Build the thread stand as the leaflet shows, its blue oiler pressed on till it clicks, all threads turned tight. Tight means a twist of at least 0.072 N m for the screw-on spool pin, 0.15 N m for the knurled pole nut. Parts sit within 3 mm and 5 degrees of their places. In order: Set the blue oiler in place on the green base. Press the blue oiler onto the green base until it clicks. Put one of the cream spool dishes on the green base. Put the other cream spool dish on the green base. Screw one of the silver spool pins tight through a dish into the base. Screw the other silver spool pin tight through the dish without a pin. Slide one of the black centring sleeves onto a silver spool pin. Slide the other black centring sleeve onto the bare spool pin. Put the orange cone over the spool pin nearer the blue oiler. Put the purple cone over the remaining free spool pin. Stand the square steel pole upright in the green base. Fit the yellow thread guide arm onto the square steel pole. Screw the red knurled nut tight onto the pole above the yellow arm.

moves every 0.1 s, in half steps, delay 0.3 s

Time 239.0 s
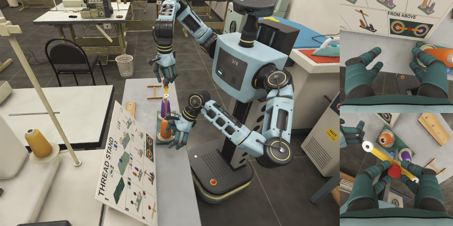C541 R496613435500600500423500563014t519483630i519513630m481513629r481486630e506555512 L503656385456589491479499598061t519539631i519461631m481461631r481539631e587630348

R502500502500362500500t500498501i500506502m500506502r500495502e476530499
R500500502500360500500i500502501m500502501r500498501
R502498502500360500500t500501500i500499500e482526497
R502498502500360500500
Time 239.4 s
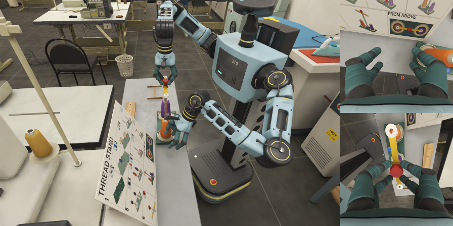C541 R496613436500600500401500486021t519481631i519518631m481517631r481482631e502561512 L503656385456589491479499598061t519539631i519461631m481461631r481539631e587630348

R502498502500362500500e484526496
R502500502500362500500
R502500502500360500500e486526496
R502500500500360500500
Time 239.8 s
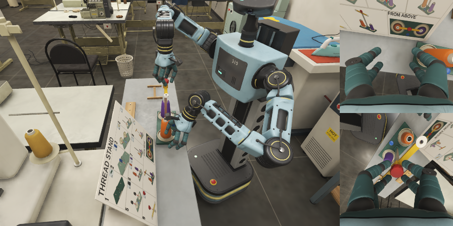C541 R496613436500600501446500416021t519482632i519519631m481518631r481481632e499565512 L503656385456589491479499598061t519539631i519461631m481461631r481539631e587630348

R502500500500360500500e487524494
R502500502500362500500
R502500502500360500500
R502500502500360500500e491522495
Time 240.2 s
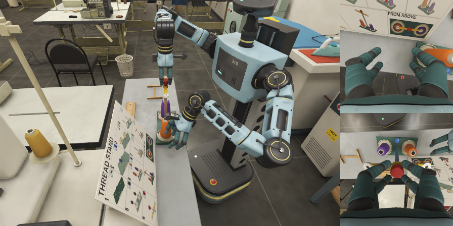C541 R496613436500600500527501404020t519482632i519518631m481518631r481481632e496570511 L503656385456589491479499598061t519539631i519461631m481461631r481539631e587630348

R502500502500360500500
R502498502500362500500
R502498502500362500500e493520495
R502500502500360500500
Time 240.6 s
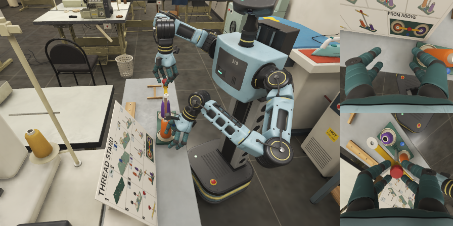C541 R496613436500600500590500457020t519482632i519518631m481518631r481481632e494574510 L503656385456589491479499598061t519539631i519461631m481461631r481539631e587630348

R502500502498360500500
R502500502498360500500e493520495
R502500502498360502500t500506500i500494500m500494500r500507500
R502498502500360502500
